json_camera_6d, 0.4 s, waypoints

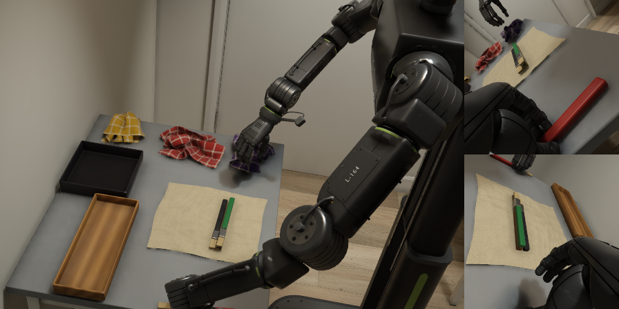R 61 10 1616, -11 77 63, -74 36 -57, 39, tips 12 13 104, 18 65 106, 3 65 105, -11 66 102, -23 67 92. L -78 344 1310, -10 74 67, -19 65 -74, 12, tips 14 -24 104, 17 -49 105, 3 -48 105, -11 -46 103, -24 -45 91. Base. Camera 1111, 11 -77 -63
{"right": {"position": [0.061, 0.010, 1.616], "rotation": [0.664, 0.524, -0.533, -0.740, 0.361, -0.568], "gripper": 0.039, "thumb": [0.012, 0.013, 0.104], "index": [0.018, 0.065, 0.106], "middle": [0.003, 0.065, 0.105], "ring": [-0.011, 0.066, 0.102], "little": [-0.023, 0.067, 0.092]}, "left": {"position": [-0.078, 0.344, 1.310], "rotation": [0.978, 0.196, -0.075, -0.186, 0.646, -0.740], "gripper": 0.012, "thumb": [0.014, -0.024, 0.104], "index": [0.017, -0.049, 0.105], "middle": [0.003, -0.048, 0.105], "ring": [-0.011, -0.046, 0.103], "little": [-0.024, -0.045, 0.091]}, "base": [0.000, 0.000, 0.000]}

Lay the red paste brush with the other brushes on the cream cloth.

{"right": {"position": [0.061, 0.010, 1.616], "rotation": [0.664, 0.524, -0.533, -0.740, 0.361, -0.568], "gripper": 0.039, "thumb": [0.012, 0.013, 0.104], "index": [0.018, 0.065, 0.106], "middle": [0.003, 0.066, 0.105], "ring": [-0.011, 0.066, 0.102], "little": [-0.023, 0.067, 0.092]}, "left": {"position": [-0.076, 0.340, 1.307], "rotation": [0.978, 0.195, -0.075, -0.186, 0.648, -0.739], "gripper": 0.000, "thumb": [0.014, -0.036, 0.101], "index": [0.017, -0.043, 0.103], "middle": [0.003, -0.046, 0.104], "ring": [-0.011, -0.043, 0.102], "little": [-0.023, -0.045, 0.091]}, "base": [0.000, 0.000, 0.000]}
